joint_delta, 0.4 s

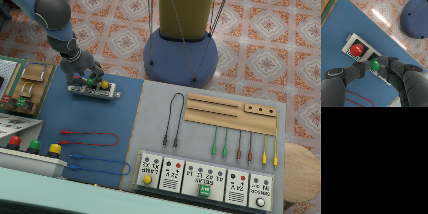R joints 124 56 -125 125 -75 11 34, 611 -352 86, 0 0 -100, -51 86 0, 14, tips 0 -19 176, 15 16 177, -15 18 177. Torso joints 573. Base. Camera 1008 -26 949, -34 -5 -94, -9 100 -2

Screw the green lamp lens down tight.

R489504515502492495956487t500514495i500492497m500489496 B500500500
